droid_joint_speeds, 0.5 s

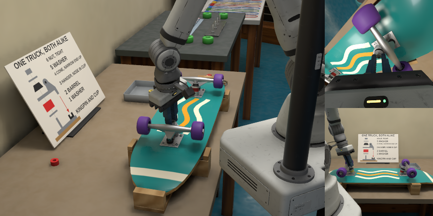R joints -58 20 134 -29 32 -116, 302 278 957, 20 -16 -97, -32 92 -22, 13. Torso joints 553. Base. Camera -651 718 1489, 83 -36 -43, -41 -91 -3

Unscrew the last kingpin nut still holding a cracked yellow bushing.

[0.01, -0.02, 0.00, 0.04, 0.01, 0.14, 0.75, 0.000, 0.000, 0.000, 0.000]
